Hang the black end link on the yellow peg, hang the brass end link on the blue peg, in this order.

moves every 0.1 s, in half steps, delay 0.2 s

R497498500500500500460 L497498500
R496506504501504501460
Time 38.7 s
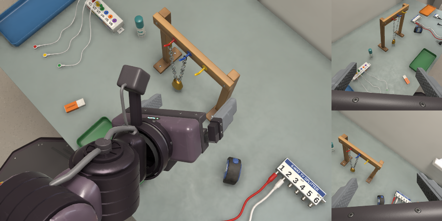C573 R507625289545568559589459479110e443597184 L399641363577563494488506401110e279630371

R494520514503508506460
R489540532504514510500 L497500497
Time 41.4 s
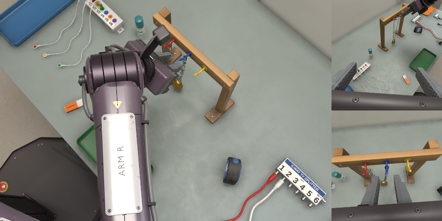C573 R499678329546578544569500428026e485611226 L399642363577563494488506401110e279630371

R501502501
R510514507
R519528515501502501500
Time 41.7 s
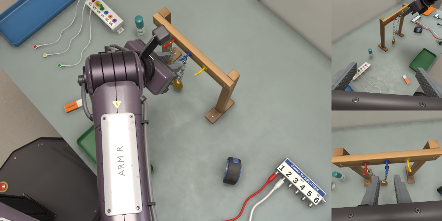C573 R499678329546577544569500428026e485611226 L399641363577563494488506401110e279630371

R523536522
R523538522
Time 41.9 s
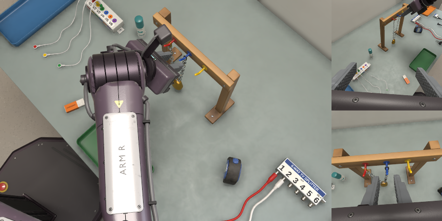C573 R500679330546578543569500428026e486612227 L399641363577563494488506401110e279630371

R516530515
R508516509
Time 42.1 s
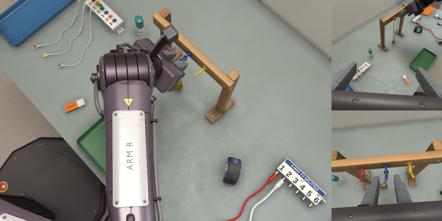C573 R502682332546578543568500427026e486613229 L399641363577563494488506401110e279630371

R501504501500500500500
hold
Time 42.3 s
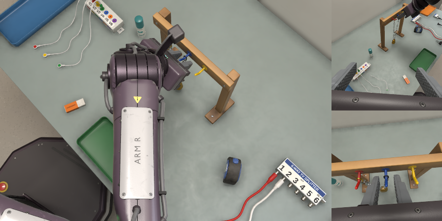C573 R505688335546578543568500427026e487615230 L399642363577563494488505401110e279630371

hold
R497498500500500500481
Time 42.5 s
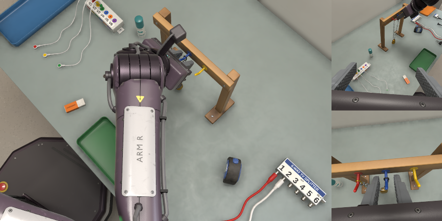C573 R506688335546578543569500427026e487615231 L399642363577563494488506401110e279630371

hold
R500500500
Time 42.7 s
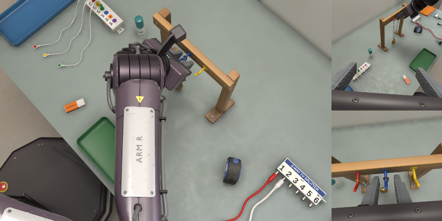C573 R506688335546578543568500427026e487615231 L399641363577563494488506401110e279630371

hold
hold
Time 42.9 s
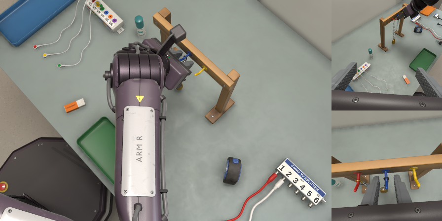C573 R506688335545578543568500427022e487616231 L399642363577563494488506401110e279630371

hold
R497498497500500500497
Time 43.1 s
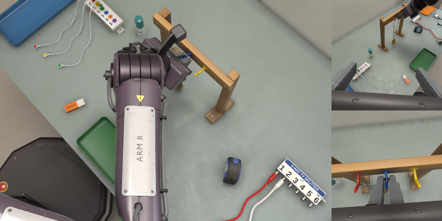C573 R506688335545578543569500427009e487616231 L399642363577563494488506401110e279630371

R497498497500500500497
R499498499500500500497
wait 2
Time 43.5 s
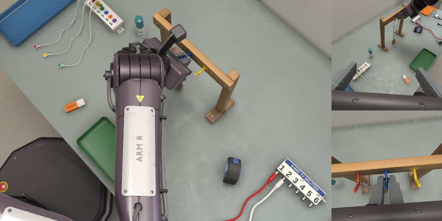C573 R506688335545578543569501427009e487616231 L399642363577563494488506401110e279630371

R496496496
R493492493
R488488490
R485484487
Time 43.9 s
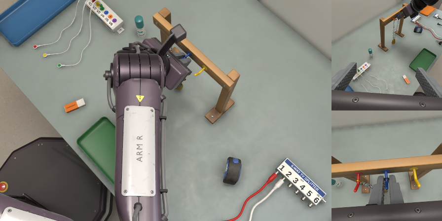C573 R506688335545578543569501427009e487615231 L399642363577563494488506401110e279630371

R482478484
R482474481
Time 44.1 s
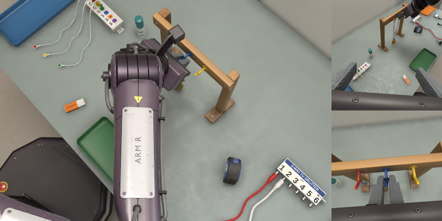C573 R505687334545578543569500427009e487615230 L399642363577563494488506401110e279630371

R487476477
R494478473
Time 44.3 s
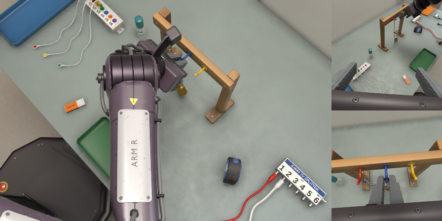C573 R503686333545578543568501427009e486614229 L399642363577563494488506401110e279630371

R508482468
R520488463
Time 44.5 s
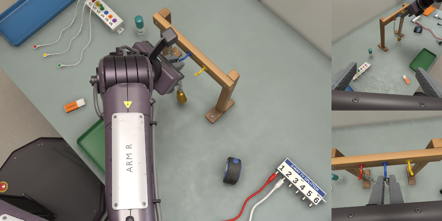C573 R502683330545578543569500427009e486612227 L399641363577563494488506401110e279630371

R527496464
R529504473
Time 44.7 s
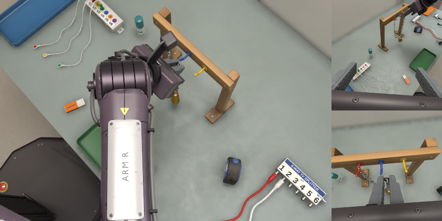C573 R503681327545578543568500427009e484610223 L399642363577563494488506401110e279630371

R522508485
R513508496
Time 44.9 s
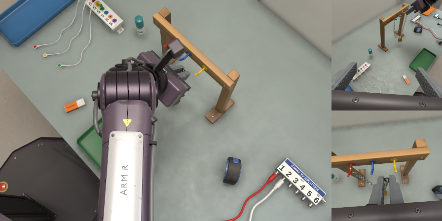C573 R506680323545578543568501427009e482607219 L399641363577563494488506401110e279630371

R506504500
hold
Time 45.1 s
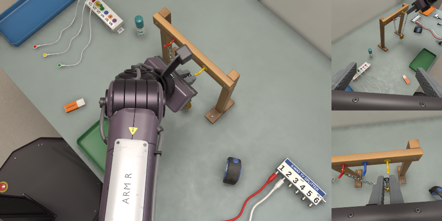C573 R508681321545578543569501427009e482606218 L399641363577563494488506401110e279630371

hold
hold
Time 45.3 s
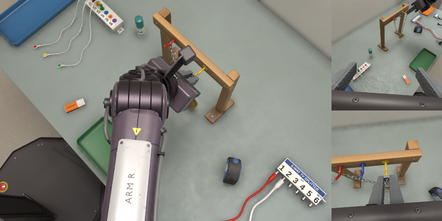C573 R510682321545578543569501427009e482606218 L399642363577563494488506401110e279630371

hold
hold
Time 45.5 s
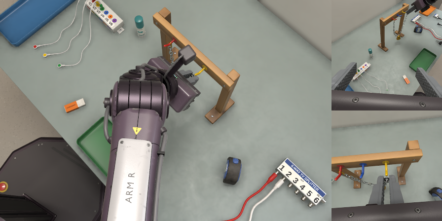C573 R509682322545578543569501427009e482606218 L399642363577563494488506401110e279630371

R501502501
R503506503
